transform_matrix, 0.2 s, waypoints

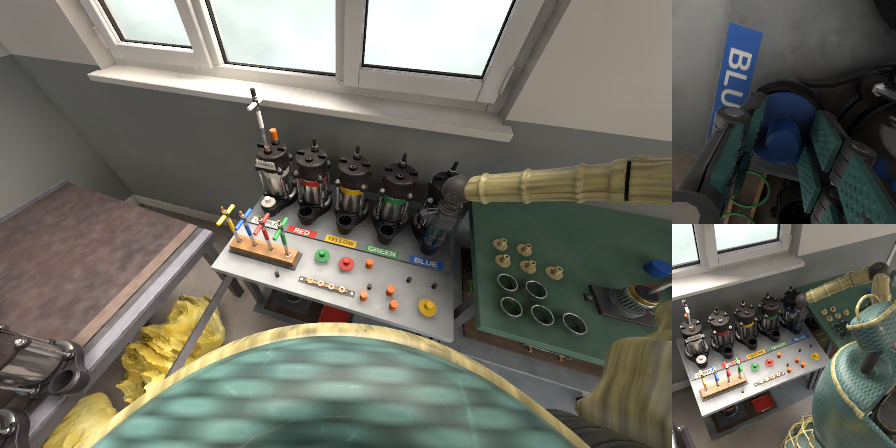R 677 -347 104, 0 0 -100, 96 -26 0, 36. Base. Camera 127 1 824, 64 2 -77, 3 -100 0
matrix: 0.264 0.965 -0.002 0.677 0.965 -0.264 -0.001 -0.347 -0.002 -0.002 -1.000 0.104; gripper: 0.036
base: 0.000 0.000 0.000

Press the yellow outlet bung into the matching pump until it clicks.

matrix: 0.263 0.965 -0.003 0.676 0.965 -0.263 -0.001 -0.347 -0.002 -0.003 -1.000 0.119; gripper: 0.044
